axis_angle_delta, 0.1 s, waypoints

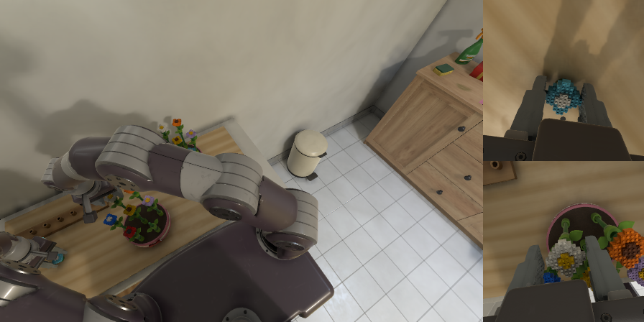R 444 193 227, 17 -1 -99, -1 -100 0, 47. L 437 482 31, 0 0 -100, 66 -76 0, 37. Base. Camera 2 -32 880, 45 -27 -85, -51 -86 0

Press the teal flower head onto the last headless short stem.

right position: 0.1 -0.5 3.2; rotation: -0.24 -0.08 0.97 0.9
left position: -0.3 -0.8 3.1; rotation: 0.35 -0.31 -0.88 0.6; gripper: 2.8
base: 0.0 0.0 0.0
